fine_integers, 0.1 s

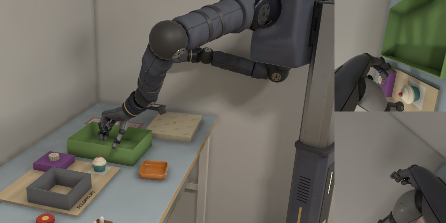R 603 46 322, 10 99 6, 99 -10 -3, 96, tips 15 -12 123, 21 106 124, 4 106 125, -13 107 122, -28 104 102. L 409 486 108, 12 45 -89, -98 18 -4, 58, tips 15 -10 124, 24 -84 125, 7 -83 125, -10 -40 66, -22 -39 60. Base. Camera -562 1278 659, 63 -70 -34, -74 -67 2
60304,4563,32242,-12534,-10922,-12916,9600,1492,-1201,12307,2112,10562,12425,393,10631,12533,-1256,10666,12163,-2813,10435,10223,40885,48562,10767,-17488,20881,3870,5831,1511,-1003,12426,2364,-8352,12542,674,-8316,12516,-1012,-3999,6637,-2164,-3894,5965,0,0,0

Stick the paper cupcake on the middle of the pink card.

60293,4518,32260,-12527,-10920,-12921,9600,1492,-1200,12307,2112,10562,12425,393,10631,12533,-1256,10666,12164,-2813,10435,10224,40923,48869,9834,-17697,20807,3559,5851,1523,-981,12426,2361,-8368,12543,678,-8331,12519,-1018,-4083,6587,-2124,-3894,6038,20,0,0
